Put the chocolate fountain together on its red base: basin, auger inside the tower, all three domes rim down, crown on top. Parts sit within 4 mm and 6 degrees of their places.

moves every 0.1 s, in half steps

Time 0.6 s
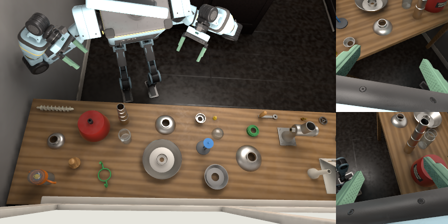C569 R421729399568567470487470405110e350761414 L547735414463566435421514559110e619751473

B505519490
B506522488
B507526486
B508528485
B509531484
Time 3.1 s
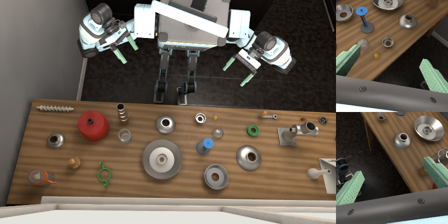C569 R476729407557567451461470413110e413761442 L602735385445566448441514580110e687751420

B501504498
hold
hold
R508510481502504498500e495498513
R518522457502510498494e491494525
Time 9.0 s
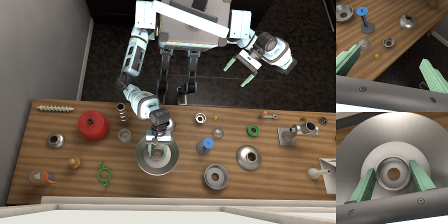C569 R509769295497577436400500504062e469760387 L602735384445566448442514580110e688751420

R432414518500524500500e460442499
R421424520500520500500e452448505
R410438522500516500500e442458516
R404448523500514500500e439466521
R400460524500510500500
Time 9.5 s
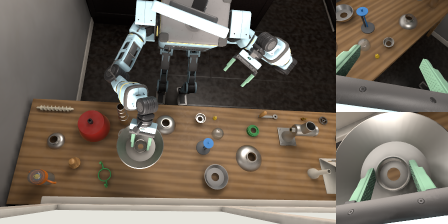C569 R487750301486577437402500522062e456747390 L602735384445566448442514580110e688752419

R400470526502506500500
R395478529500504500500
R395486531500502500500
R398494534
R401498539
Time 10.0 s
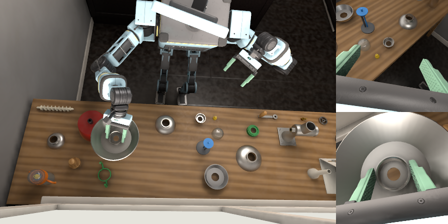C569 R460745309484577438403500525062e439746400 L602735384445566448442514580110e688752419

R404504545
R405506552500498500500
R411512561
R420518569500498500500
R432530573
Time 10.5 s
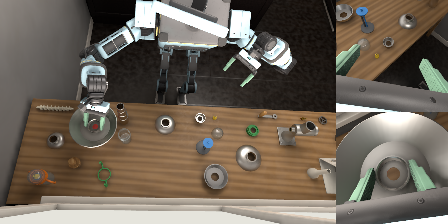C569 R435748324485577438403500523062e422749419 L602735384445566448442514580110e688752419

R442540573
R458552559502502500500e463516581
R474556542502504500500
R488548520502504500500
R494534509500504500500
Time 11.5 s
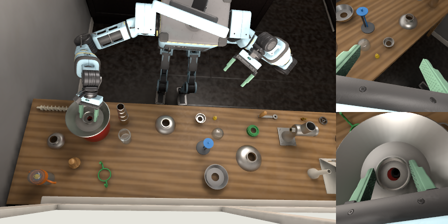C569 R425764337483577439403500526062e413752438 L602735384445566448442514580110e688751420

R493514495
R494520497
R498522500
R500524500
R500524500
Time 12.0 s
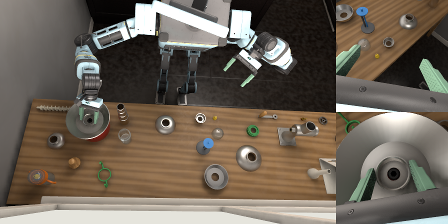C569 R424770336483578439403499525062e413753439 L602735384445566448442514580110e688751420

R500522500
R500518502
R500516502
R500514500
R500508500
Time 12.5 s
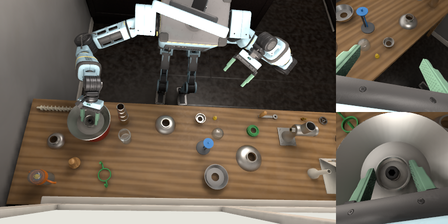C569 R424775336483578439403499525062e413754441 L602735384445566448442514580110e688751420

hold
hold
R500500500500500500517
hold
hold
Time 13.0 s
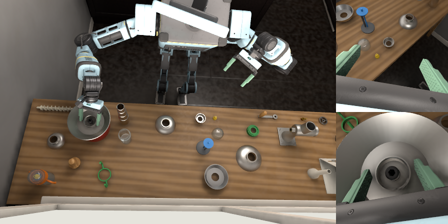C569 R424775336483578439403499526079e413754441 L602735384445566448442514580110e688751420

hold
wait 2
R502480513502496500500
R500460524504492501500
R484452534511484498500
R467458537517476497495
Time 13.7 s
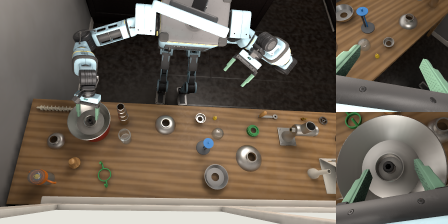C569 R422767342489581442401499517079e411751443 L602735384445566448442514580110e688751420

R448472537519470497500
R437486535521468498492
R429498532523466498500
R424504529522466500495
R417510529520466504500
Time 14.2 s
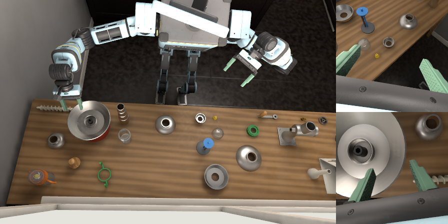C569 R404765351505591459401500486064e410747444 L602735384445566448442514580110e688751420

R411514532519466506494
R404518533519466506500
R404522533519466506500
R413522533519466508500
R425520529518466512500
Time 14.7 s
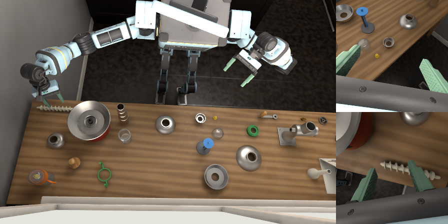C569 R380770360512597478410501456058e414744434 L602735384445566448442514580110e688751420

R443516522516466513500
R458514517516466513500
R469510515516466513500
R475506512516466515500
R480504509515464517500
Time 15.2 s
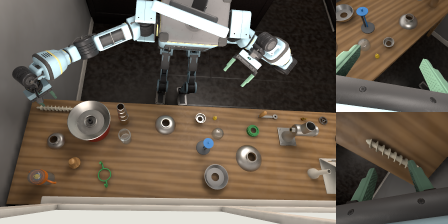C569 R371773364505600495428500430058e419736422 L602735384445566448442514580110e688751420

R483504505513464517500
R485502505513466517500
R487502506511468516500
R489504504511466516500
R489504504509466518500
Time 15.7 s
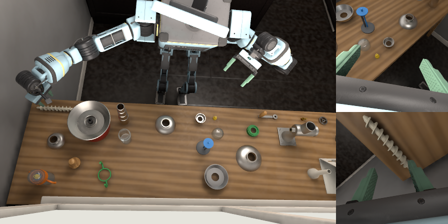C569 R367773365490599505455500411058e420736420 L602735384445566448442514580110e688751420

R492504501507466518500
R491506502507468518500
R490510500507466520500
R490512500505466519500
R492512501503470517500
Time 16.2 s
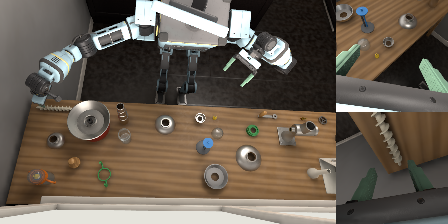C569 R365776366472596505484500401058e416741429 L602735384445566448442514580110e688751420

R492514499501476514500
R494514499500482510500
R496510499501488506500
R498506500499494504500
hold
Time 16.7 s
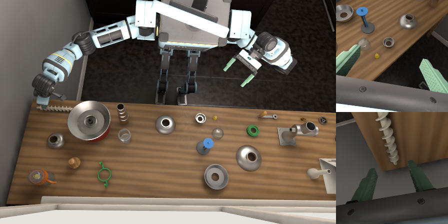C569 R364778365464593501497500400058e413743434 L602735384445566448442514580110e688751420

R500500500
hold
R498502500
R496516499
R492534499
R490548500
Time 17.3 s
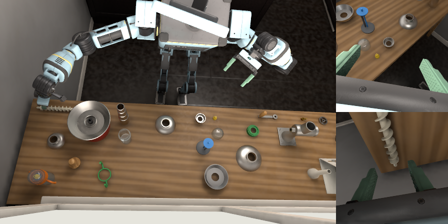C569 R363782365464593501497500400058e413744434 L602735384445566448442514580110e688751420

R488554500
R488552500500498500500
R488548498
R490546500
R490542500
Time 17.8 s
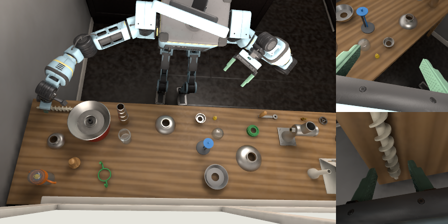C569 R360795365464593501498500400058e414748434 L602735384445566448442514580110e688751420

R492534501
R494526501
R496514499
hold
hold
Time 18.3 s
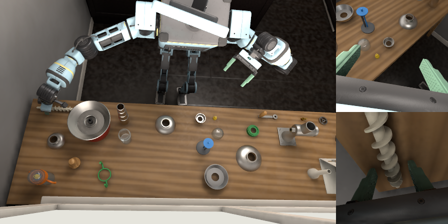C569 R358801365464593501498500400058e415750433 L602735384445566448442514580110e688751420

R500498500500500500460
R500500500500500500460
R500500500500500500460
R500500500500500500472
hold
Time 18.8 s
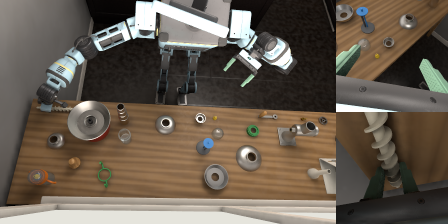C569 R358801365464593501498500400028e415750433 L602735384445566448442514580110e688751420

hold
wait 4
R502476502500502498500
R504452503501506494500
R505432505500516488500
R511426506499524484500
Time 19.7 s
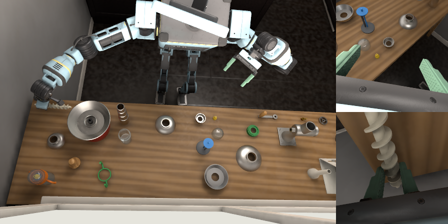C569 R359790366470595503490500401028e415747431 L602735384445566448442514580110e688751420

R513434506497530481500
R515450505496532479500
R515464505496532479500
R518474503495532481500
R520478502493532480500
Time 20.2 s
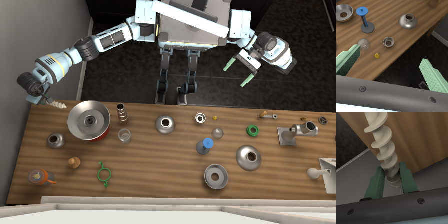C569 R363779367490599505461501408028e420738422 L602735384445566448442514580110e688751420

R520478500491530480500
R521480496490530480500
R524480490488530479500
R529476485486528479500
R534472480484528479500
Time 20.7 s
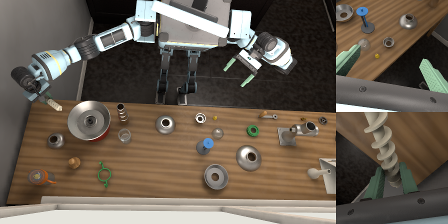C569 R370773365509599494438501422028e422733419 L602735384445566448442514580110e688751420

R540464473482524478500
R547456464478522478500
R558448452476518475500
R567442445474514475500
R574438441474510475500
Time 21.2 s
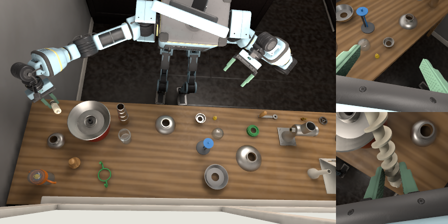C569 R385760353526592470425500434028e419735423 L602735384445566448442514580110e688751420

R580438442472512476500
R581444448471514478500
R579450458471514478500
R575458469471518478500
R569466476473520481500e481544547
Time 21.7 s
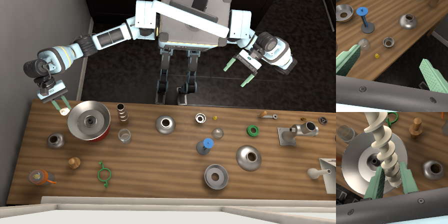C569 R406747341536575444416500446028e415744430 L602735384445566448442514580110e688751420

R562476483474522485500e482542554
R556484486474522487500e480530561
R549492491476520487500e480516563
R540498493479518490500e485510560
R531504496483516493500
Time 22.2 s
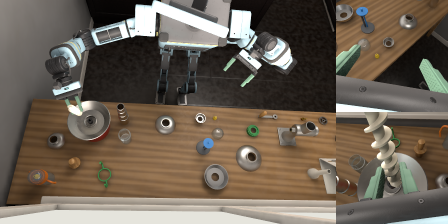C569 R419744338530557424407500463028e411751445 L602735384445566448442514580110e688751419

R525510497485516493500
R519514497485514495500
R514512499487512495500
R513512498489510496500
R511516498490510498500
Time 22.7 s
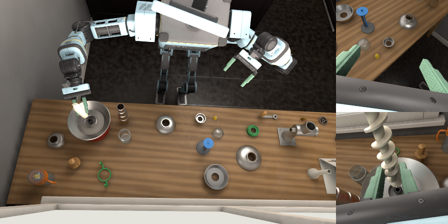C569 R423747337523546414403500474028e408748457 L602735384445566448442514580110e688751420

R509524498488510498500e498506520
R509530498486512497500e503532519
R504530499488510498500
R500524500492506499500
R498516500
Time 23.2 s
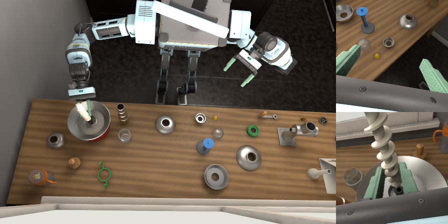C569 R425754337517537409402500482028e409756461 L602735384445566448442514580110e688752419

R500506500500502500500
hold
hold
hold
R500504502
R500510502
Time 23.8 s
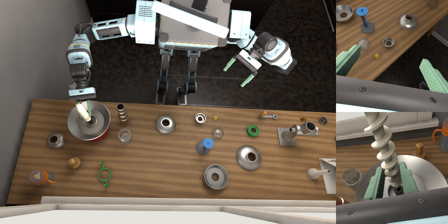C569 R424755337516537409401500483028e409757461 L602735384445566448442514580110e688752419

R500512502
R498510502
R500510500
R500512500
R500510500
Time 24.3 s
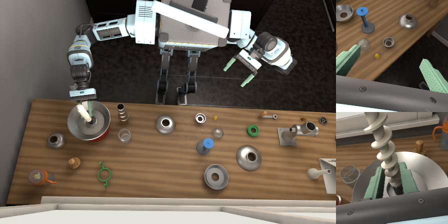C569 R424758338516537409401500483028e410759462 L602735384445566448442514580110e688752419

R500510500
R500510500
R500512500
R500512500
R500512500
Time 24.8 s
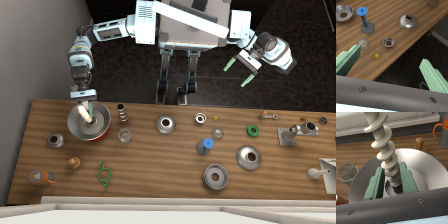C569 R424761338516537409401500483028e410761462 L602735384445566448442514580110e688752419

R500510500
R500510500
R500510500
R500512500
R500516500
